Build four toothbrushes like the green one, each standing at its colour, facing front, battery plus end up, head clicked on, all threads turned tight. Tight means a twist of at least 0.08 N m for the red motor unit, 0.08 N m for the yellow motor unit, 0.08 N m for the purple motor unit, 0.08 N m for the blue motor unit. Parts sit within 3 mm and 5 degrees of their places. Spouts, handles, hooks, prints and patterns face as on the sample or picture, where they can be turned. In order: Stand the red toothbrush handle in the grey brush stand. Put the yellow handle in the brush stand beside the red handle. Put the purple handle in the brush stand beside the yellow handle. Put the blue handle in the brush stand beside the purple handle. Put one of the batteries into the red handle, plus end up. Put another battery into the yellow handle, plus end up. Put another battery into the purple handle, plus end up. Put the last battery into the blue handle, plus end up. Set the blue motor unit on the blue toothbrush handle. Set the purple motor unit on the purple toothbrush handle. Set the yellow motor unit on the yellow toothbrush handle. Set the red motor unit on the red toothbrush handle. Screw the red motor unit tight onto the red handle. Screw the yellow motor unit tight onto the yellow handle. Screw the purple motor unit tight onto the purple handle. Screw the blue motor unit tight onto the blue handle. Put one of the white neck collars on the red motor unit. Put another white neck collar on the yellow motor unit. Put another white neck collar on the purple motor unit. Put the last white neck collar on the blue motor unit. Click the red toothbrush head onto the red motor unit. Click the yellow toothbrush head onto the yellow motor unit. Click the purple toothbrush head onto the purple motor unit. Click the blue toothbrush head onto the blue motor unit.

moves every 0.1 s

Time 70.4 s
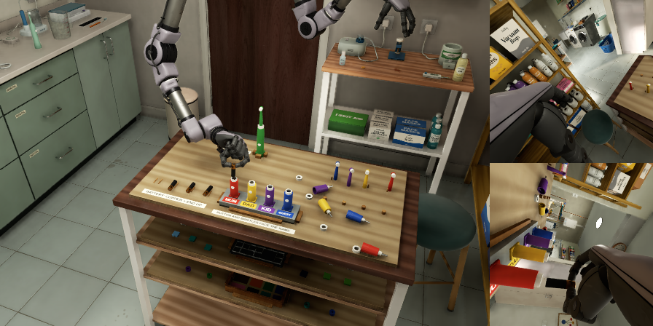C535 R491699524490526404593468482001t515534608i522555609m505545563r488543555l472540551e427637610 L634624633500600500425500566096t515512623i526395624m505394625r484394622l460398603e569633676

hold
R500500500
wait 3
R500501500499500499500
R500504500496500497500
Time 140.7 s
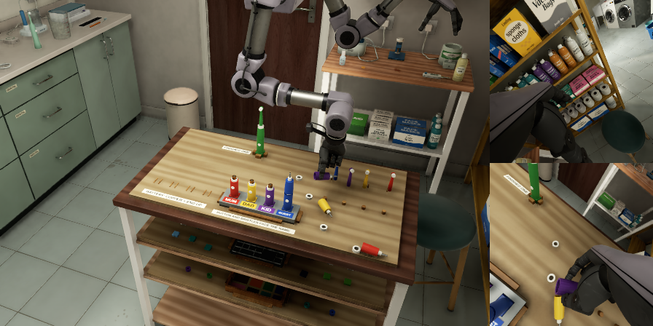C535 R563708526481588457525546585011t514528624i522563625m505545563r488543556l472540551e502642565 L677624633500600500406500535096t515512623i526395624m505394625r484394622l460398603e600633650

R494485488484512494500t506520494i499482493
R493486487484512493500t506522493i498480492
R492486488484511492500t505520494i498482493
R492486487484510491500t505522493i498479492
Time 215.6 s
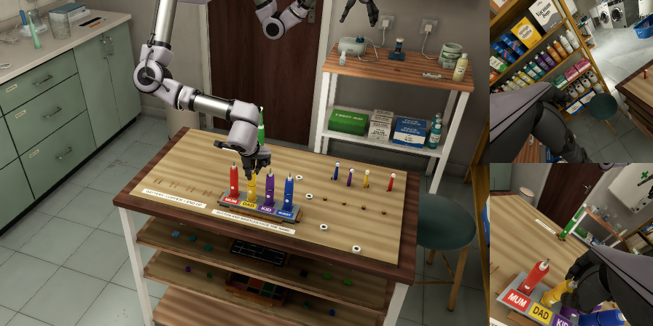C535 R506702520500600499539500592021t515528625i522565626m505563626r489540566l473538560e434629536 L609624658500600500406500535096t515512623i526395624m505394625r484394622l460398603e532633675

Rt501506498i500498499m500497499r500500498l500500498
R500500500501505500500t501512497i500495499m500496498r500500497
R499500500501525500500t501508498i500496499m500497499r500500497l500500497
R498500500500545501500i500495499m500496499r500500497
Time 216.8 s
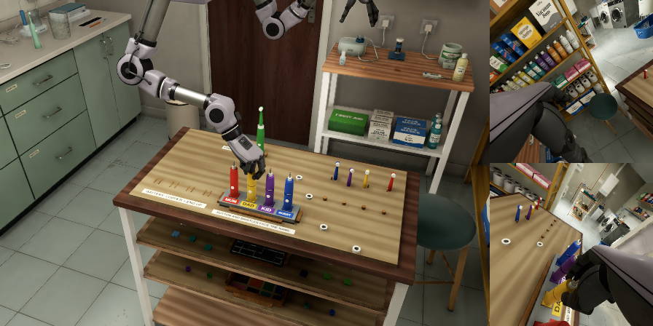C535 R506702521500600501579501439019t515530624i522564625m505563625r488542556l473539552e414634567 L609624658500600500406500535096t515512623i526395624m505394625r484394622l460398603e532633675

R501500501499558500500
R501500501499557500500r500501500l500501499
R501500500499557500500
R502500500499558500500
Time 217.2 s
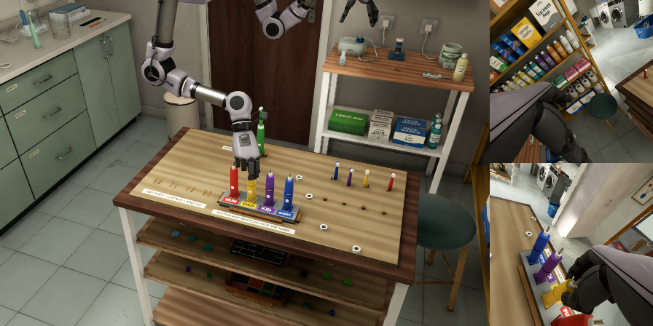C535 R506703521501600501511500401019t515530624i522564625m505563625r488543556l472540551e429641583 L608624658500600500406500535096t515512623i526395624m505394625r484394622l460398603e532633675

R502500500500559501500
R501500500500558501500
R500500499500557501500
R501500500500557501500t501508498i500496499m500496499
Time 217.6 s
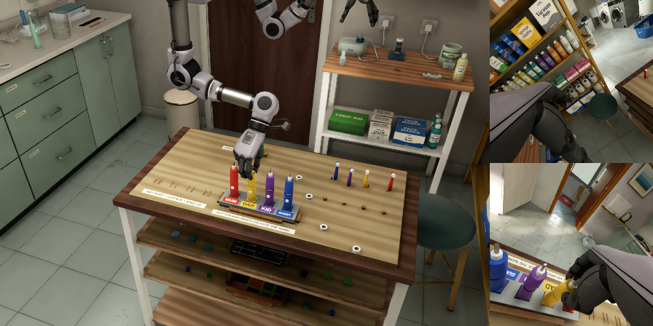C535 R506703521501600500435501424019t515530624i522564625m505563625r488543556l472540551e450644583 L609624658500600500406500535096t515512623i526395624m505394625r484394622l460398603e532633675

R501500500500557501500t500502500i500499500m500499500
R500500500500553501500t500499500i500501500m500501500
R500500500500533501500
R500500500501513501500t501499500i500501500m500501500
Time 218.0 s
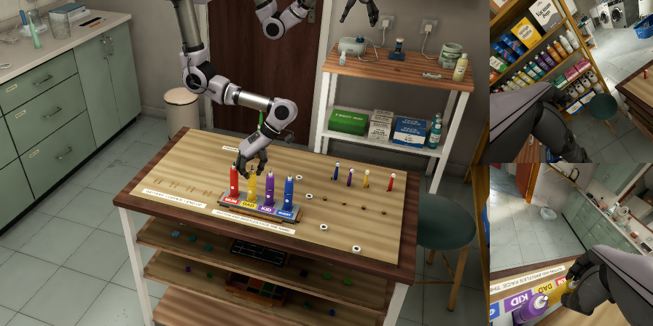C535 R506703521500600499404500473022t514528624i522566625m505564625r488543556l472540551e464643573 L609624658500600500406500535096t515512623i526395624m505394625r484394622l460398603e532633675

Ri500501500m500501500
Rt500497500i500504500m500503500
R500500500500498500500t500495500i500505500m500506500r500499503l500499503
R500500500500482500500t500496500r500498506l500499504
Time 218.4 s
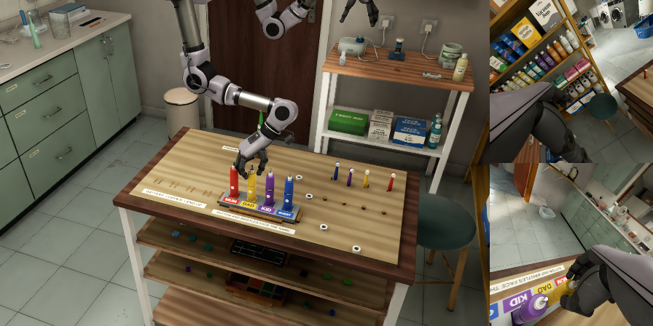C535 R506703520500600499405500470031t515524624i523570625m505569625r488542558l472539552e464643573 L609624658500600500406500535096t515512623i526395624m505394625r484394622l460398603e532633675

R500500500500461500500r500497507l500499504
R499500501500447500500r500499505l500499505
R499500501500443500500r500500504
R499499500499443500500r500500503l500499503
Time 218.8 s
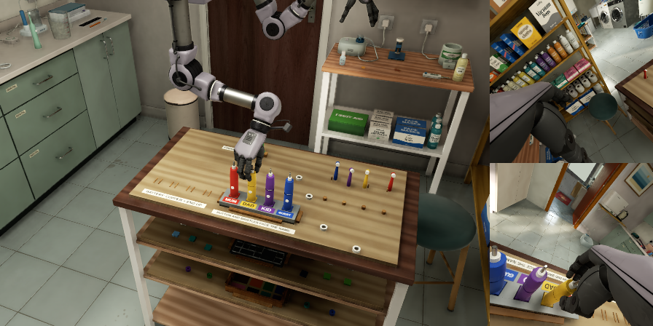C535 R506703521500600501448501415033t515523624i523571625m505571625r489540565l473538558e452645582 L609624658500600500406500535096t515512623i526395624m505394625r484394622l460398603e532633675

R500499500499442500500
R500499501499442500500l500500501
R500499500499443499500l500500501
R499499500500442499500
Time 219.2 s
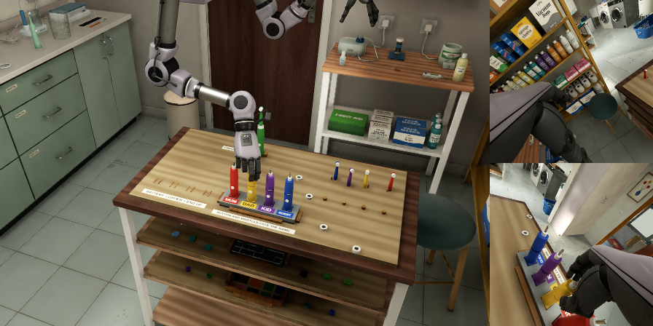C535 R506703521499600500526500403033t515523624i523571625m505571625r489540566l473538559e432642584 L609624658500600500406500535096t515512623i526395624m505394625r484394622l460398603e532633675

R499499500500442499500
R500499500500442499500
R499499500500444499500
R499499499500442499500
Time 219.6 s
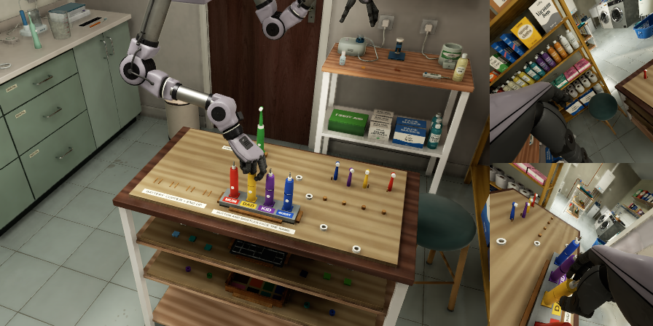C535 R506703521499600500587501452033t515523624i523571625m505571625r489540566l473538560e415635569 L609624658500600500406500535096t515512623i526395624m505394625r484394622l460398603e532633675

R500499499500443499500
R501499499500442499500
R500499499501442500500
R500499499501442500500
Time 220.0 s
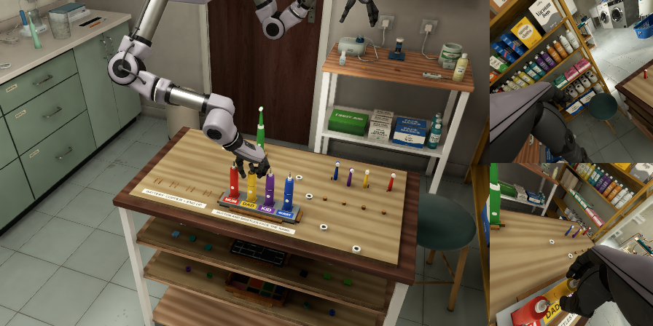C535 R505703520499600499595501530033t515523624i523571625m505571625r489540566l473538560e414626545 L609624658500600500406500535096t515512623i526395624m505394625r484394622l460398603e532633675

R501498500501443500500t500501500m500499500
R502498500501442500500t500504500i500496500m500495500
R501498500502444500500t500508500i499493500m500492500
R501499501502461500500t500510500i499490500m500495500
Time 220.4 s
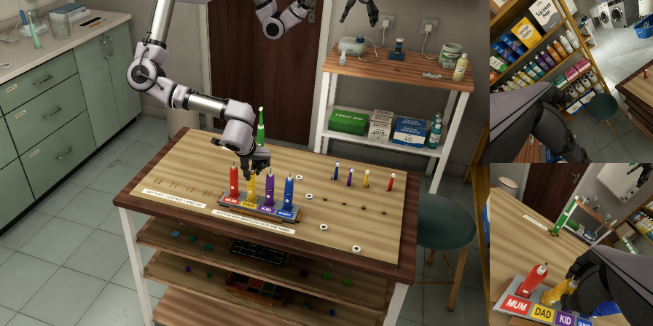C535 R506702520501600499546500589022t515528624i522566625m505565626r489540566l473538560e430628536 L609624658500600500406500535096t515512623i526395624m505394625r484394622l460398603e532633675

Rt500504500i500496500m500494500
R499500500501496501500t500501499i500500499m500498499
Rt501506498i500498499m500497498r500500499l500500499
Rt501512497i500496499m500496498r500500497l500500497
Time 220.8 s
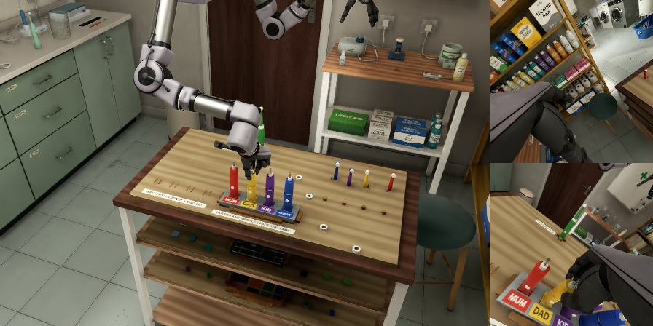C535 R506702520501600501540499592020t515529624i522565625m505563625r489540565l473538559e434629536 L609624658500600500406500535096t515512623i526395624m505394625r484394622l460398603e532633675

R500500501500501500500t501510497
R500500500499516500500t501513496i499493498m500494497r500500497l500500497
R500500500499535501500m500493497r500500497l500500498
R498500500500547501500t501514496i499491498m500491497l500500498
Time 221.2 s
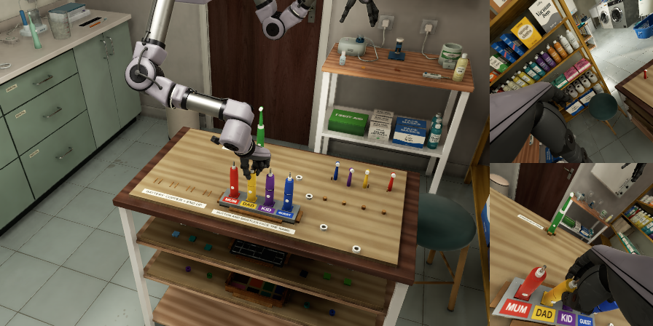C535 R506703520499600499566501575019t515530624i522565625m505563625r489540561l473538555e428627536 L609624658500600500406500535096t515512623i526395624m505394625r484394622l460398603e532633675

R499500501500551500500t502517495i499491498m500491497r500500497l500500498
R500500501500552499500t503519494i499490497m500490496l500501498
R500500502500550499500t503520493i499490497r500501497l500501498
R500500501500550499500l500501498
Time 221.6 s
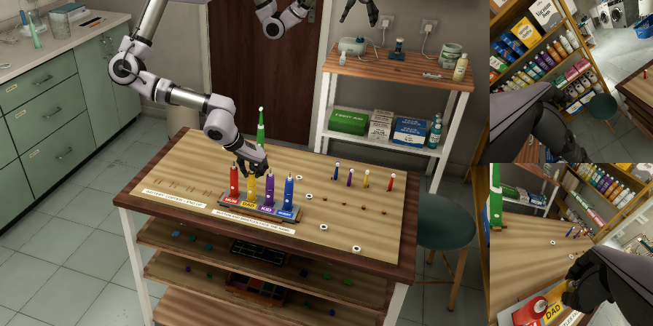C535 R506703521499600500599501514018t514530624i522564625m505563625r488541558l473539553e414626544 L609624658500600500406500535096t515512623i526395624m505394625r484394622l460398603e532633675

R501500501500550499500r500501498l500501498
R501500501499551499500
R501500502499552500500
R501500501499552500500r500501499l500501499
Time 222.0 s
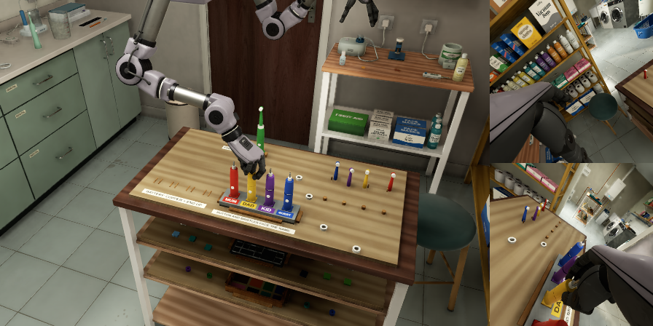C535 R506703521499600501584501446018t514531624i522564625m505563625r488541557l472539551e414633565 L609624658500600500406500535096t515512623i526395624m505394625r484394622l460398603e532633675

R501500501499552500500
R501500500499551500500
R501500500499550500500
R501500500500544500500
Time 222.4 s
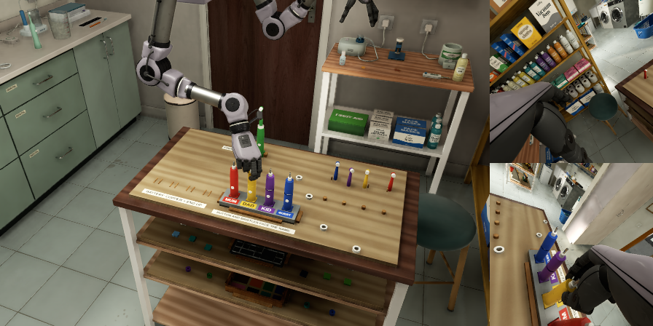C535 R506703521500600501529501404018t514531624i522564625m505563625r488542556l472540550e426640581 L609624658500600500406500535096t515512623i526395624m505394625r484394622l460398603e532633675

R501499500500535500500
R500500500500530501500
R501500500500528501500
R501500500500527501500
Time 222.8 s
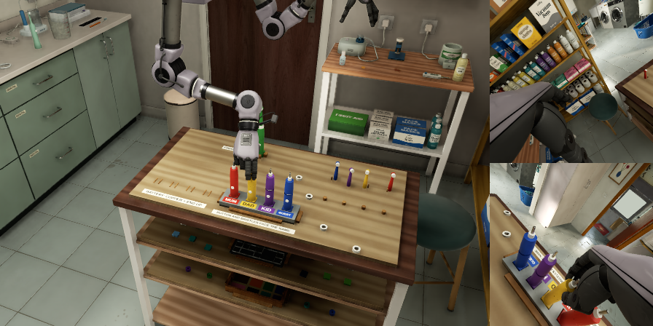C535 R506703521500600501487501401018t514531624i522564625m505563625r488542556l472540550e437643585 L609624658500600500406500535096t515512623i526395624m505394625r484394622l460398603e532633675

R501500500500527500500
R500500500500527500500
R500500500500527500500t504518495m500491497r500501500
R500500500500527501500t505520494
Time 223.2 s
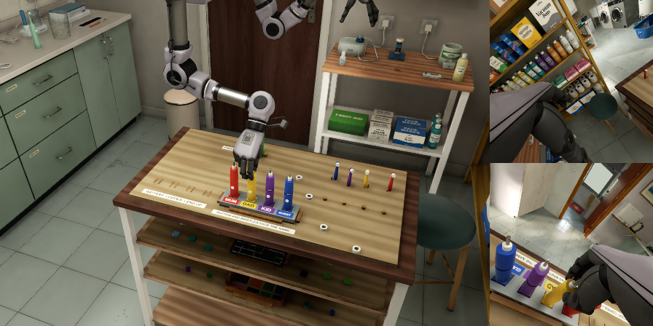C535 R506703521501600500451501413018t513530624i522564625m505563625r488543556l472540550e447644584 L609624658500600500406500535096t515512623i526395624m505394625r484394622l460398603e532633675

R501500500500526501500m500490496
R501500500501521500500t506520493
R500500500501514500500
R500500500500500500500
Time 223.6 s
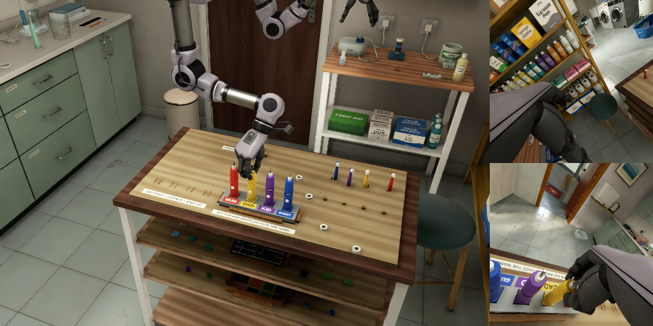C535 R506703521501600500430501428018t511531624i522563625m505563625r488543556l472540550e454644581 L609624658500600500406500535096t515512623i526395624m505394625r484394622l460398603e532633675

Rt509520494
hold
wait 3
Rt504509498i500495499m500495499
R500499500t500499500i500501500m500500501
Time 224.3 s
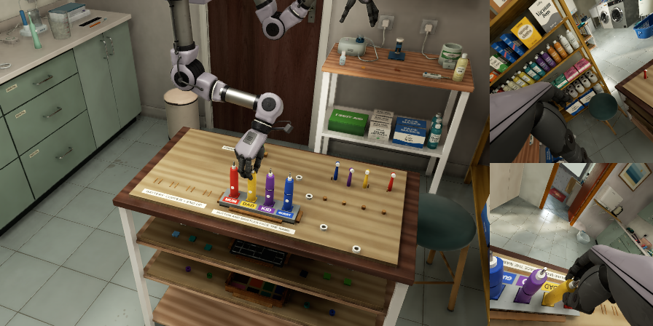C535 R506703521501600500434500425019t512530624i522564625m505563625r488543556l472540550e453644582 L609624658500600500406500535096t515512623i526395624m505394625r484394622l460398603e532633675

Rm500501500
Ri500501500
Rt501500500i500501500m500501499
Rt501499500i500501500m500502500
Rt501495500i501505500m500506500r500499501l500500501
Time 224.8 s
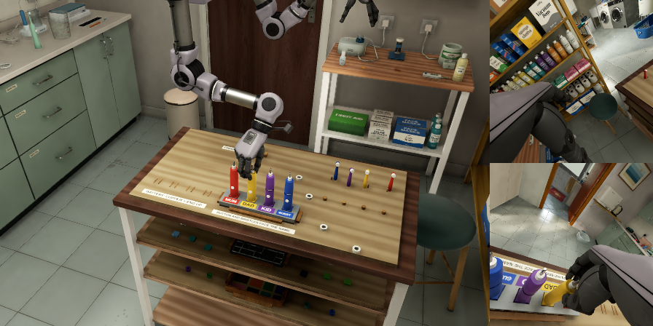C535 R506703521501600500434500425024t513528624i522566625m505566626r488543556l472540550e453645582 L609624658500600500406500535096t515512623i526395624m505394625r484394622l460398603e532633675

Rt502491500i501509500m500508500r500498505l500499504
Rm500507500r500497506
Ri500504500r500498506l500499504
Rr500499505l500499504
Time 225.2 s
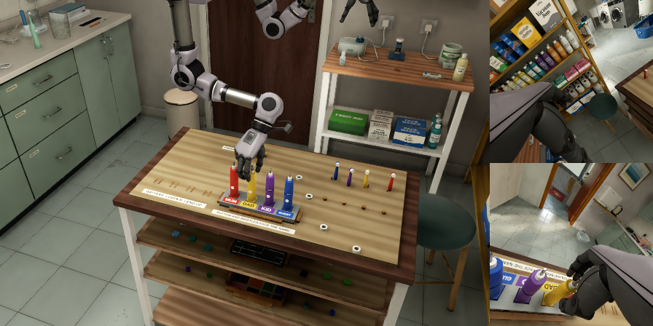C535 R506703521501600500434500425040t514519624i523575625m505574626r489540563l473539555e453644582 L609624658500600500406500535096t515512623i526395624m505394625r484394622l460398603e532633675

R500494500r500500504l500499504
R500485500t501500500l500499503
R500476500l500499502
R500472500
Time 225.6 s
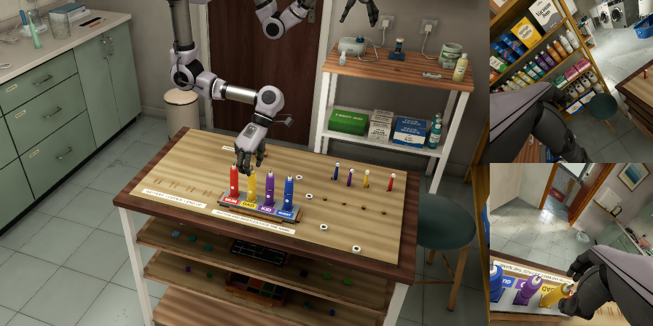C535 R507695521501600500434501425040t515519624i523575625m505574626r489540566l473538559e453645582 L609624658500600500406500535096t515512623i526395624m505394625r484394622l460398603e532633675

R501476499500495500500
R503485498500487500500
R505493497500481501500
R508497496500479501500
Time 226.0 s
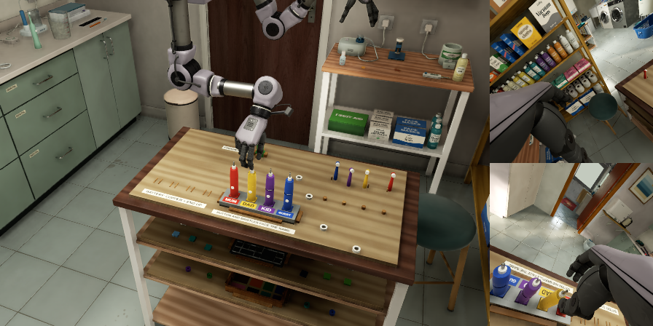C535 R508690520500600500450500414040t515519624i523575625m505574626r489540566l473537559e450644582 L609624658500600500406500535096t515512623i526395624m505394625r484394622l460398603e532633675

R510498496500479500500
R510499496500480500500
R510499496500480500500
R511499496500479500500
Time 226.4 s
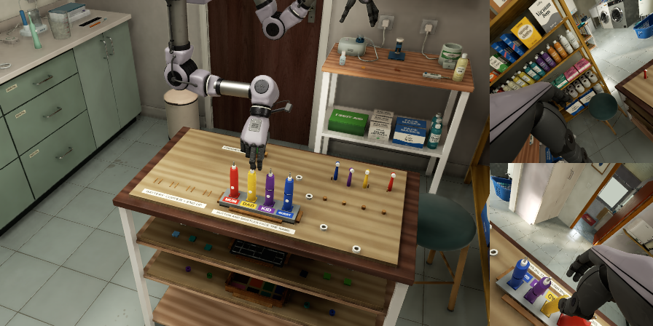C535 R512689518500600501476501403040t515519624i523575625m505574626r489540566l473537559e447644583 L609624658500600500406500535096t515512623i526395624m505394625r484394622l460398603e532633675

R510499496500479499500
R510499496500479499500
R510499496500480500500
R511499496499480500500
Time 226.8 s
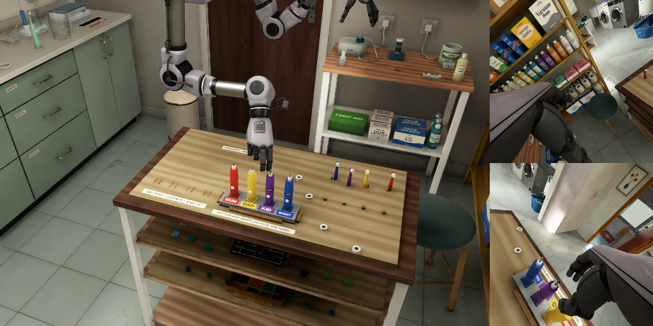C535 R517689516499600501506501400040t515519624i523575625m505574626r489540566l473537559e444644581 L609624658500600500406500535096t515512623i526395624m505394625r484394622l460398603e532633675

R510499497499480500500
R509500497500480500500
R507501498500481500500
R505502498500483499500
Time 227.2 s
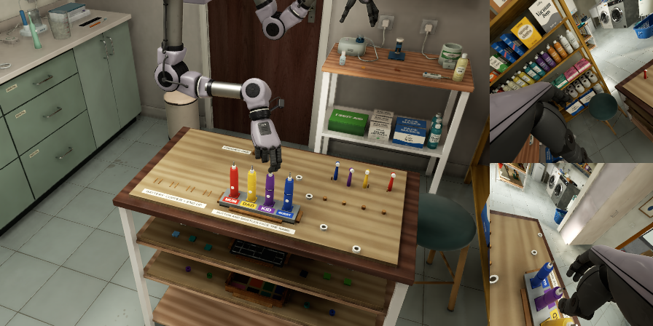C535 R520689515499600500533500406040t515519624i523575625m505574626r489540566l473537559e441644577 L609624658500600500406500535096t515512623i526395624m505394625r484394622l460398603e532633675

R503503500500488499500
R501502500500494500500
hold
R500500500
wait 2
